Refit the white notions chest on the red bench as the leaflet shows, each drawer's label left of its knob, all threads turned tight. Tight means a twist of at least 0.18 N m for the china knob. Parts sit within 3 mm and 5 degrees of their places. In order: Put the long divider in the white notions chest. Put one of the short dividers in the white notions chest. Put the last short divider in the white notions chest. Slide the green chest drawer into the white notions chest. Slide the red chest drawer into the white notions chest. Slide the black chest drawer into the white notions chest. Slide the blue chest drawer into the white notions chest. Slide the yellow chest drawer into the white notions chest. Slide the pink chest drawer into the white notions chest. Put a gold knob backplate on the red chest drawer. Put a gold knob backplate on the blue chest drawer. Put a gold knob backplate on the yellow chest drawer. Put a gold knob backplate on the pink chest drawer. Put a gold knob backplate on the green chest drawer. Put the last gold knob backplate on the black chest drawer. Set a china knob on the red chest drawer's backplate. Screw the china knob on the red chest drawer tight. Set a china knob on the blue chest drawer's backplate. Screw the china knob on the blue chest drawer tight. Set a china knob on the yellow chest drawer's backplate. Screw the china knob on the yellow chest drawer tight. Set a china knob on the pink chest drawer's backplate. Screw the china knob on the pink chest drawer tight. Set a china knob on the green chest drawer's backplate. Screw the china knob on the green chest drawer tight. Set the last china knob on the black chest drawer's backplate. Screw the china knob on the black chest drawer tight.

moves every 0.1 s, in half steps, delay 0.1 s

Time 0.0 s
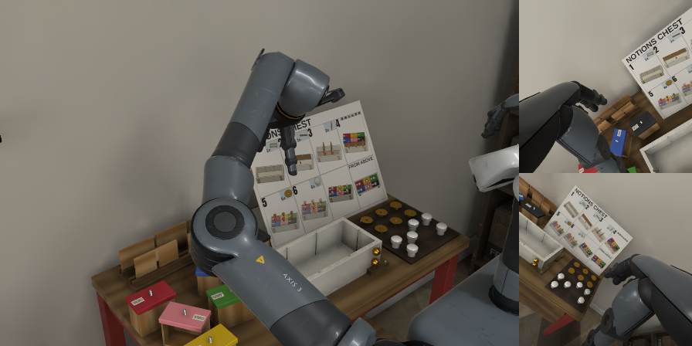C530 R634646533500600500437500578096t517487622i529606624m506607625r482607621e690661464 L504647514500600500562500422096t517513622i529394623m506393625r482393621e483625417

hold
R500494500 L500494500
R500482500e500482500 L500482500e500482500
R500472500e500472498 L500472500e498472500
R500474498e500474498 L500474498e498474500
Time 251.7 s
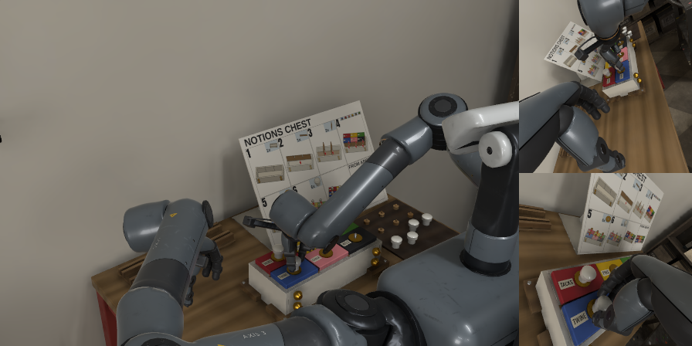C530 R516705509499600502532499595021t517526624i525563625m506563625r486543556e587626513 L468683459500600500455500411066t517494624i527412625m506412625r487460567e467625351

R500498498500436500500i500501500m500502500
R500498500500416500500t500498500i500501500m500502500e567486518
R502500500500404500500t500497500i500502500m500503500
R502500498500400500500t500495500i501505499m500505500r500499502e592496517
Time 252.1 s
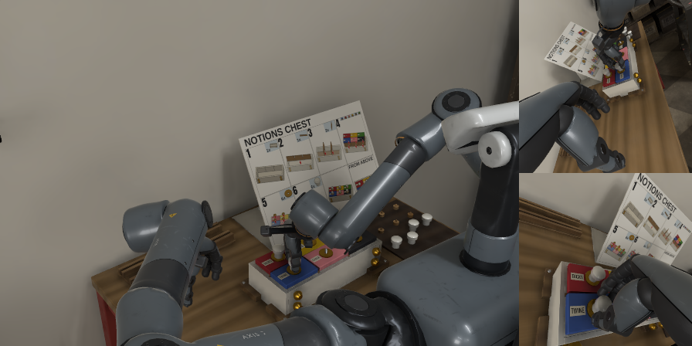C530 R515705509499600502487498599025t517524624i525565626m506566625r486543556e597624515 L468683459500600500455500411066t517494624i527412625m506412625r487460567e467625351

R502500500498400500500t500498500m500504500r500499505
R502498500498398500500t500501499r500498506e586496505
R502500502500400502500r500498506
R502500502500408502500r500499505e542482491
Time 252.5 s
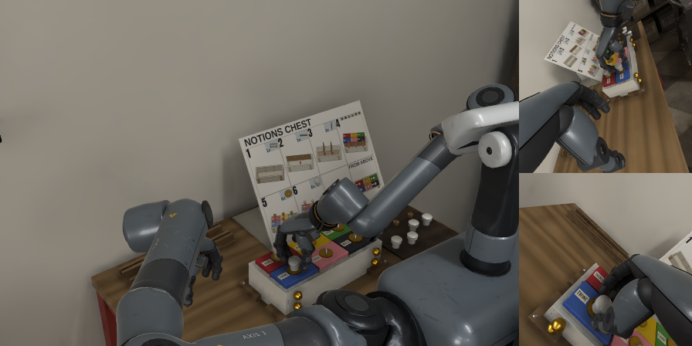C530 R516705509500600502422499562032t517522624i526570625m506570625r487541561e615623518 L468683459500600500455500411066t517494624i527412625m506412625r487460567e467625351

R502500502498418500500t500501500r500500504e509456482
R500498502498430500500e481436473
R498498504500446500500e473444475
R498498504500456500500e480476487
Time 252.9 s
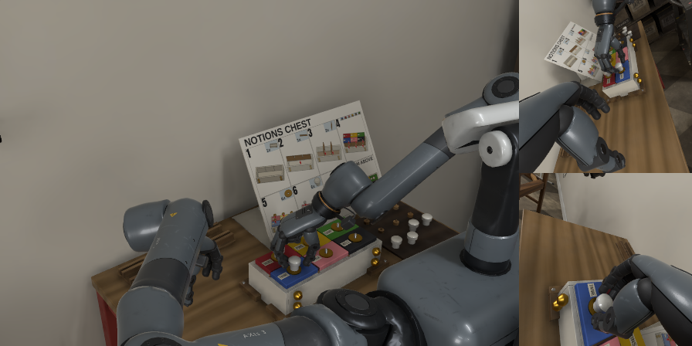C530 R516705509500600501400500503030t517524623i526570625m506570625r487540566e619614514 L468683459500600500455500411066t517494624i527412625m506412625r487460567e467625351

R500498502500460500500
R500500498500460500500e515556526
R500498500500450500500e521586537
R502498502500434500500e509608536
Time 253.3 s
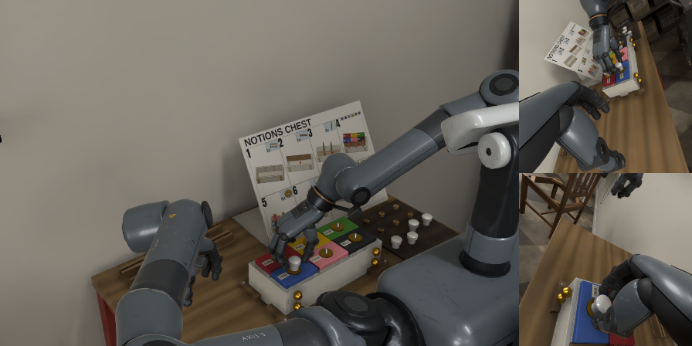C530 R516705509499600502404500472030t517524623i526570625m506570625r487540566e618617515 L468683459500600500455500411066t517494624i527412625m506412625r487460567e467625351

R502500502500422500500
R500500500500410500500
R498498500500402500500
R498500500500400500500
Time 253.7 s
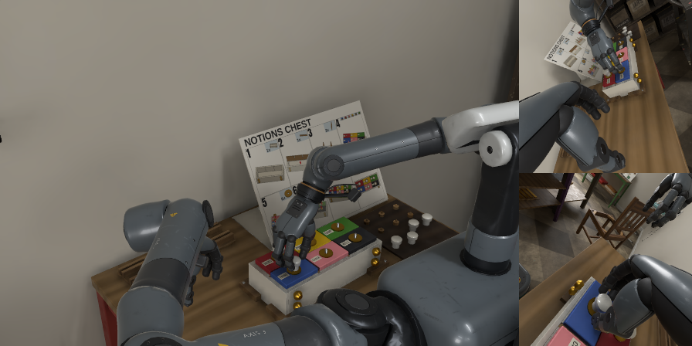C530 R517705510499600502434501425030t517524623i526570625m506570625r487540566e615636521 L468683459500600500455500411066t517494624i527412625m506412625r487460567e467625351

R500502500502402500500e410524489
R500500500502436500500
R498498500502476498500
hold
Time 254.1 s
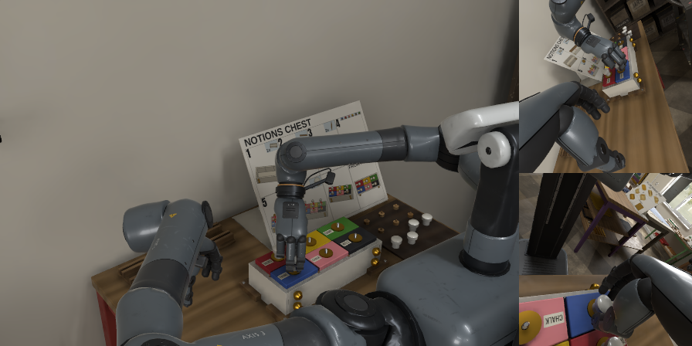C530 R516706509499600501492501400030t517524623i526570625m506570625r487540566e600643520 L468683459500600500455500411066t517494624i527412625m506412625r487460567e467625351

hold
hold
R500500500500500500500
R500500500t500505500i500495500m500494500
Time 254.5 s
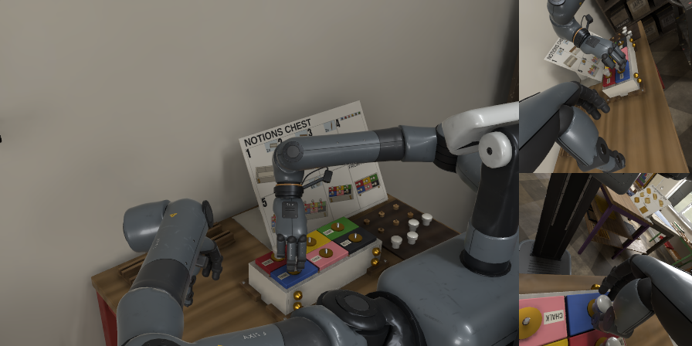C530 R517705510500600502494502400030t517524623i526570625m506570625r487540566e598643519 L468683459500600500455500411066t517494624i527412625m506412625r487460567e467625351

hold
Ri499495500m500494500
Rt500499500i499494500m500499499
Rt500503499i500498499m500497498
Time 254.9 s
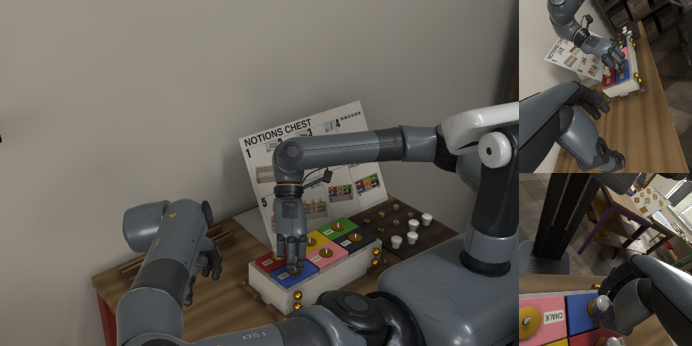C530 R517705510500600502494502400023t517527624i525566625m506566625r487540566e599643520 L468683459500600500455500411066t517494624i527412625m506412625r487460567e467625351

Rt501508498i500498499m500496498r500500497
R500502500500512500500t501507498i500500499m500497499
R500502500500538500500i500498500r500500497
R502502500500566500500t500505499r500500497e560482510
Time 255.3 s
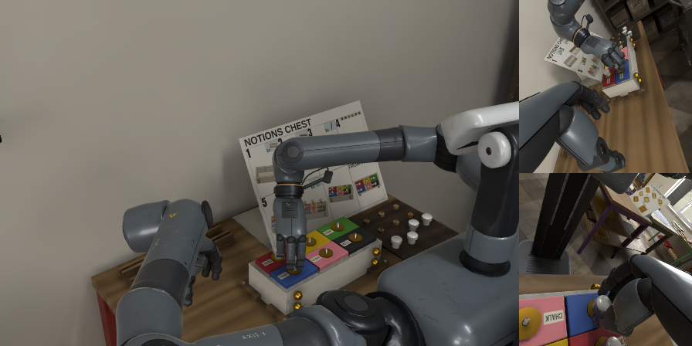C530 R516705510500600502491502400021t517527623i525565625m506565624r487540564e599643520 L468683459500600500455500411066t517494624i527412625m506412625r487460567e467625351

R502500500500588500500i500497499r500500497
R502500500500596500500t501506499m500497499r500500497
R502502500500596500500t502507499i500497499m500496499r500500497e568450494
R500502500502590502500
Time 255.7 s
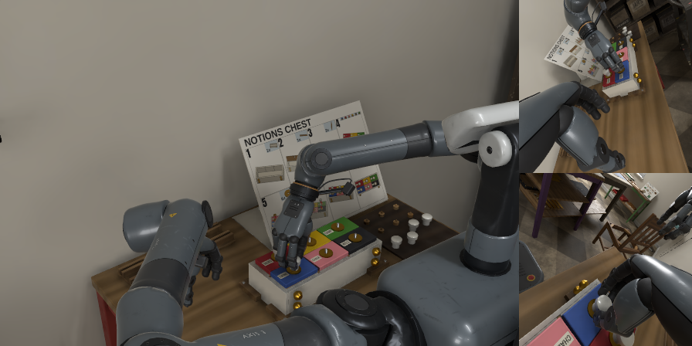C530 R516705510500600502436502423021t516527623i525565624m506565624r487541561e614638521 L468683459500600500455500411066t517494624i527412625m506412625r487460567e467625351

R500502498500570502500r500501498e525426481
R500502498500554502500i500496499e499420476
R500504500500548500500r500501498e485420472
R502502502500546500500
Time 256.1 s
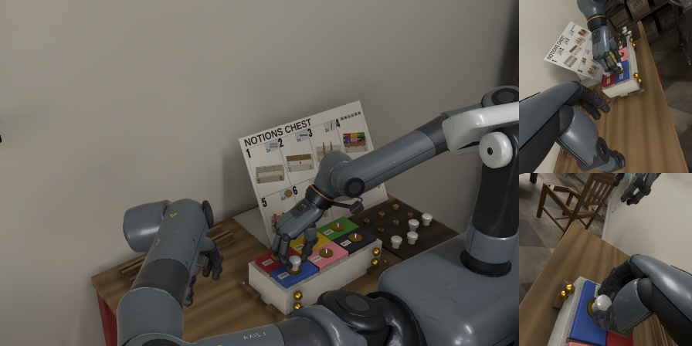C530 R516705510499600502405500468021t517528623i525565624m506564624r487541558e620622517 L468683459500600500455500411066t517494624i527412625m506412625r487460567e467625351

R502502500500546498500
R500504498500550500500
R500502500500552502500
R500502500500554502500
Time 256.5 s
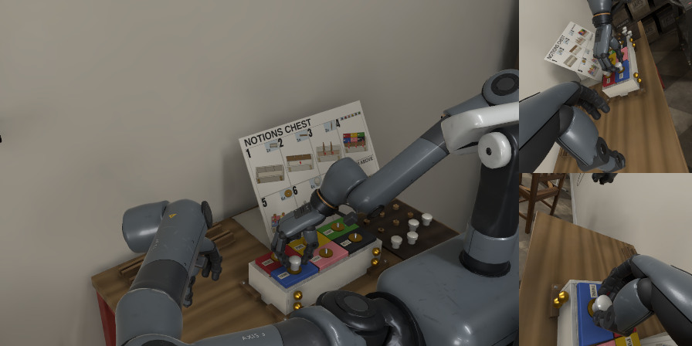C530 R516705509500600502400500503021t516528623i525565624m506564625r487542557e619616514 L468683459500600500455500411066t517494624i527412625m506412625r487460567e467625351

R500502500500568500500 L500500500
R498502500500590500500e468524511
R498502502500602500500
R498502502502606500500e416504497
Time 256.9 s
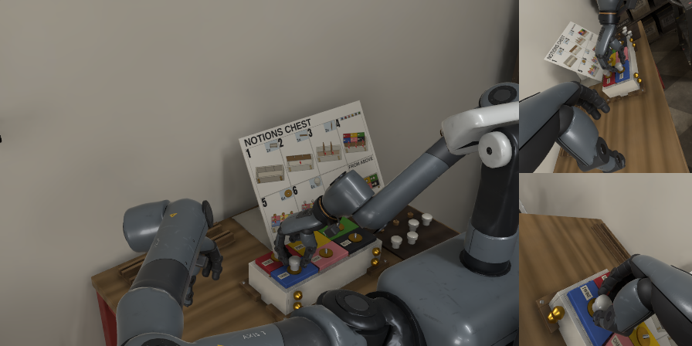C530 R516705509499600501415499553021t517528623i525565624m506565625r487542557e618623517 L468683459500600500455500411066t517494624i527412625m506412625r487460567e467625351

R498502502502606498500
R500502502502606498500e400504483
R500502502500606498500
R500502500500606498500
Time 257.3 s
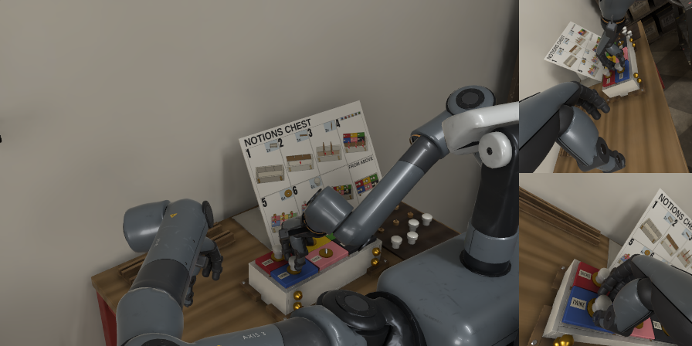C530 R516705509499600501478498598021t517528623i525565624m506564624r487542557e600623516 L468683459500600500455500411066t517494624i527412625m506412625r487460567e467625351

R500502498500578498500e435516480
R500502498502536498500
hold
hold
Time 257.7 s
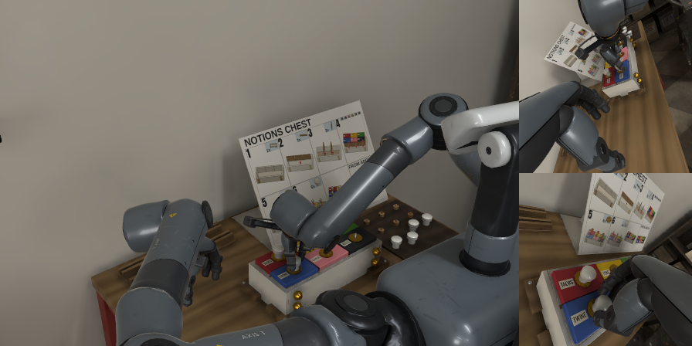C530 R515705509498600502533499594021t516528623i525565624m506564625r487542557e587626513 L468683459500600500455500411066t517494624i527412625m506412625r487460567e467625351

Rm500497499r500501500
R500502500498494498500t501503500i500499500m500499500
R500500500498484500500t499500500i500501500m500501500r500499500
R500500500500460500500t500499500r500499500
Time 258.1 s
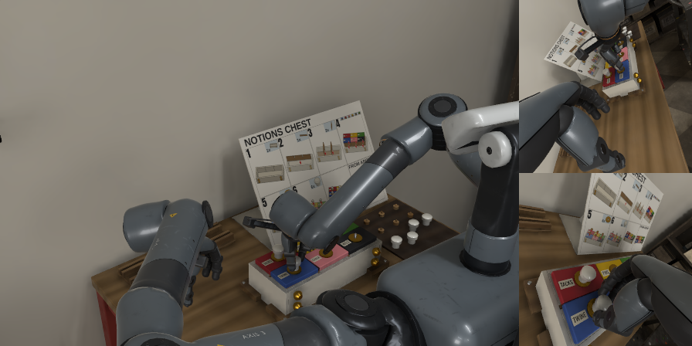C530 R515705509499600502531499595021t517528623i525565624m506565625r486542557e587626513 L468683459500600500455500411066t517494624i527412625m506412625r487460567e467625351

R500502500500436500500t500498500i500501500m500502500
R502500500500416500500t500498500i500502500m500502500e566486516
R502500500500404500500t500498500m500502500
R502498498500400500500e590494515
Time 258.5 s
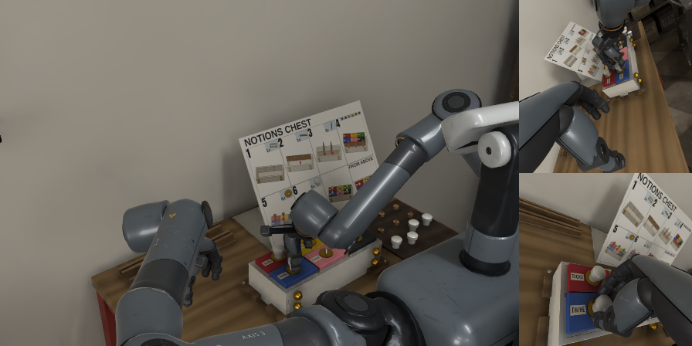C530 R515705509499600502487498599025t517525624i525567625m506567625r487541557e597624515 L468683459500600500455500411066t517494624i527412625m506412625r487460567e467625351

R502500498500398500500i500501500m500502500r500499504
R502500500500398500500i500501500r500499505e584498505
R502500502500400500500r500499505
R500498502498408500500r500500506e542482493
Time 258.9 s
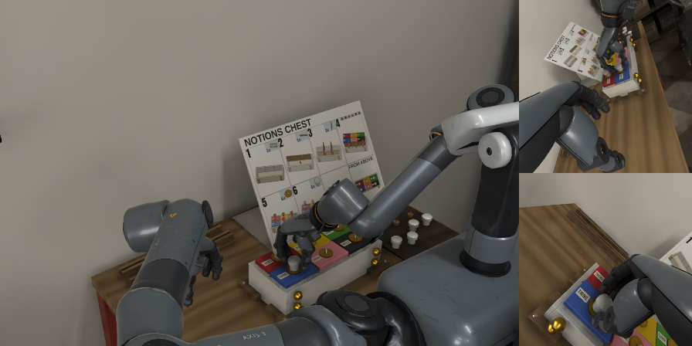C530 R516705509500600502422499562028t517524624i526569625m506569625r487541560e616623518 L468683459500600500455500411066t517494624i527412625m506412625r487460567e467625351

R500500500498416500500e509454482
R500498502498430502500
R500498504500446502500
R500498504500456500500r500500501e478472487
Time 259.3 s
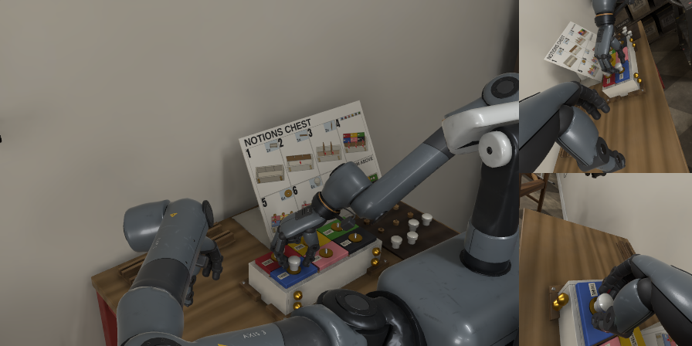C530 R516705509500600502400500503029t517524624i526569625m506569625r487540565e619615514 L468683459500600500455500411066t517494624i527412625m506412625r487460567e467625351

R498498502500460500500e498518510
R500500498500460500500e513558526
R502500500500450500500e519584533
R500498502500434500500e507606534
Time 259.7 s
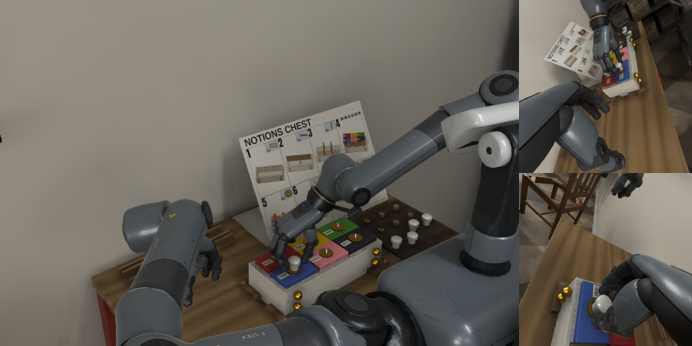C530 R516705509499600502404499472029t517524624i526569625m506569625r487540566e618617515 L468683459500600500455500411066t517494624i527412625m506412625r487460567e467625351

R500498500500422500500
R502500500500412500500
R500500500502402500500
R498500500502398498500
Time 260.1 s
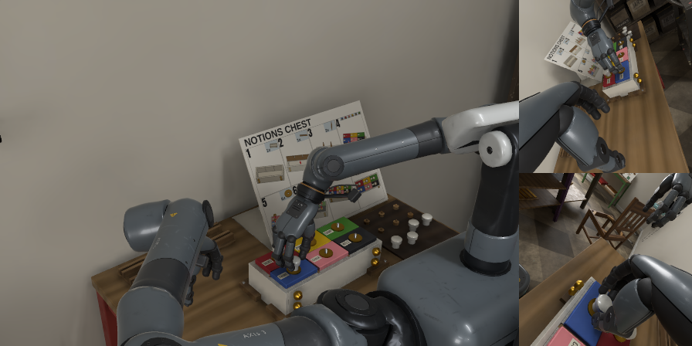C530 R517705510499600502434501425029t517524624i526569625m506569625r487540566e615636521 L468683459500600500455500411066t517494624i527412625m506412625r487460567e467625351

R498500500500402498500e406528489
R500500500500436498500
R500500500502476500500
hold
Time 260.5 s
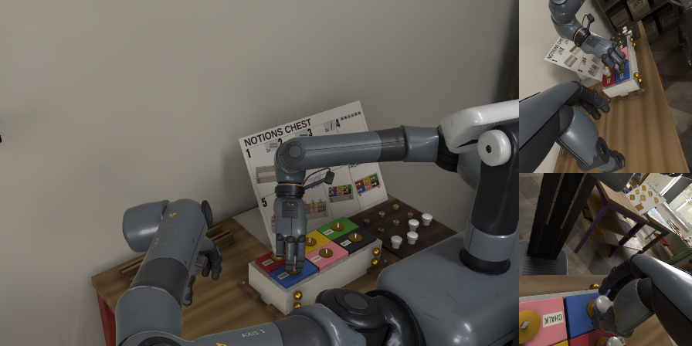C530 R516706509499600501493501400029t517524624i526569625m506569625r487540566e599643520 L468683459500600500455500411066t517494624i527412625m506412625r487460567e467624351

R502500502
hold
hold
Rt500505500i500495500m500495500
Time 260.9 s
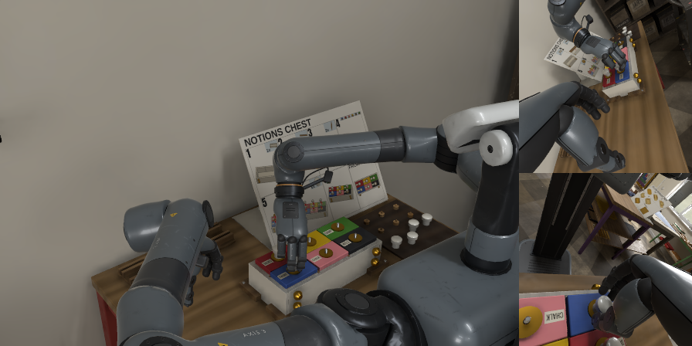C530 R517706510499600502495502400029t517524624i526569625m506569625r487540566e599643520 L469683459500600500455500411066t517494624i527412625m506412625r487460567e467624351

hold
Rt500505500i500495500m500495500
Rt500501500i500499500m500499500
Rt501505498i500498499m500498498r500500499
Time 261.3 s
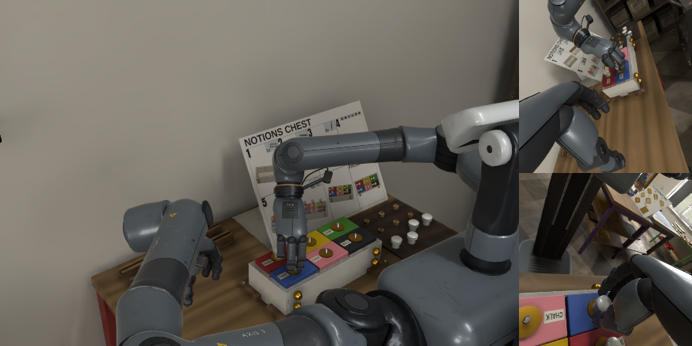C530 R517706510499600502495502400023t517527624i525566625m506566625r487540566e599643520 L468683459500600500455500411066t517494624i527412625m506412625r487460567e467624351

Rt501509498i500497499m500496498r500500497
R500500500500512498500t501508498
R500500500500540498500i500496499r500500497
R500500500500566500500r500500497e556482510
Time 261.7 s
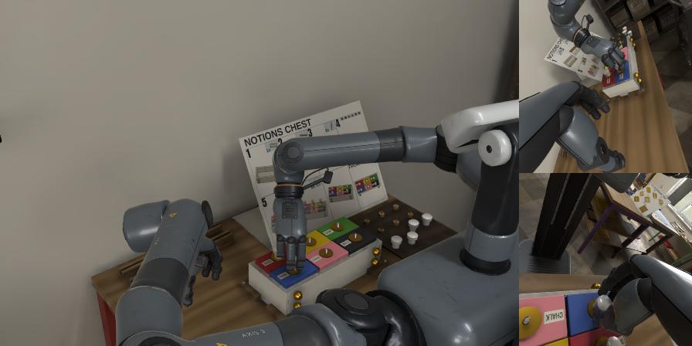C530 R516706510500600502491502400022t517528623i525566625m506566624r487541564e599643520 L468683459500600500455500411066t517494624i527412625m506412625r487460567e467624351

R500500498500588500500
R500500498500598500500r500500497e582456501
R500502500502596502500
R500502500502588502500r500501497e548440488
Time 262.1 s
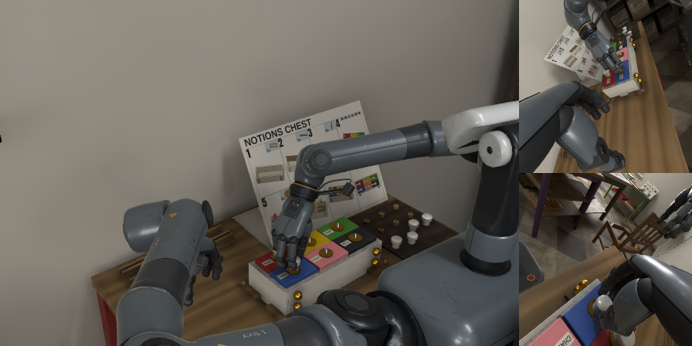C530 R516706510501600502435502424021t517528623i525565624m506566624r487541561e614637521 L469683459500600500455500411066t517494624i527412625m506412625r487460567e467625351

R500502498500568502500e523430483
R500502500498554500500e499420476
R500504502500548500500r500501498e485418472
R502502502500548500500
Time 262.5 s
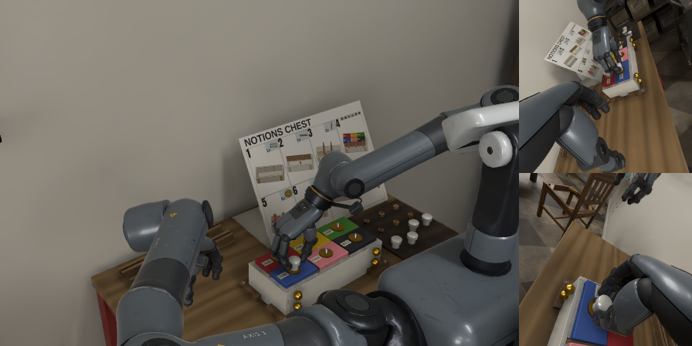C530 R516705510500600502405500469021t516528623i525565624m506566624r487541558e619622517 L468683459500600500455500411066t517494624i527412625m506412625r487460567e467625351

R502502500500548500500
R500502500500552500500
R500502500500556500500
R500502500500558502500
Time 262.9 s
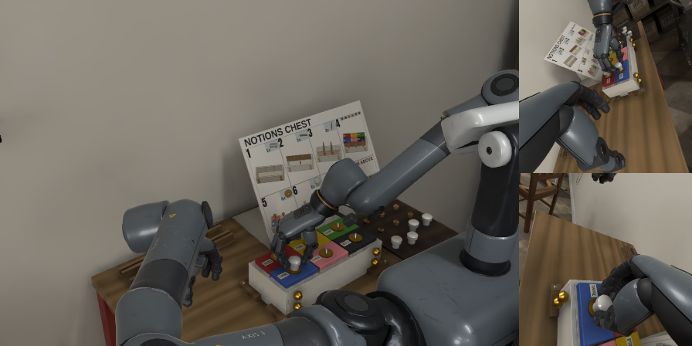C530 R516705509500600502400500505021t516528623i525565624m506565624r486542556e619616515 L468683459500600500455500411066t517494624i527412625m506412625r487460567e467625351

R498502500500572502500e490532512
R498502502500592500500
R498502502502604500500
R498502502502608500500e414506497
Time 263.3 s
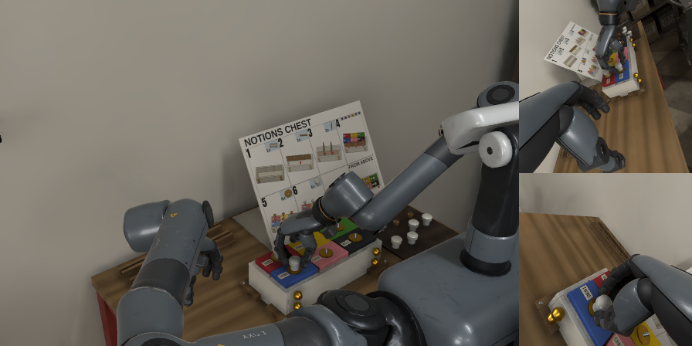C530 R516705509500600501417499556021t516528623i525565624m506565624r486542556e617622517 L469683459500600500455500411066t517494624i527412625m506412625r487460567e467625351

R498502502500608500500
R500502502500606498500e403504481
R500502500502606498500
R500502500502604498500
